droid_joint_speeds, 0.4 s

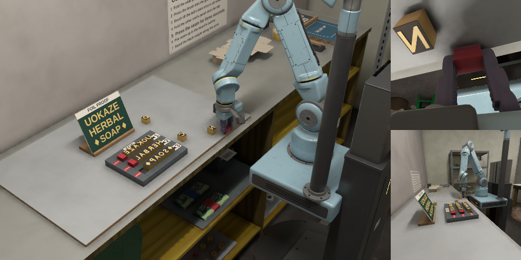R joints 1 23 34 141 -39 28 59, 339 148 37, -1 0 -100, -9 -100 0, 26. Torso joints 439. Camera -496 1366 1064, 51 -64 -57, -78 -62 0

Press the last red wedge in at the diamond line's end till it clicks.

[0.30, -0.19, 0.43, -0.17, 0.22, 0.43, -0.50, 0.99, -0.002]
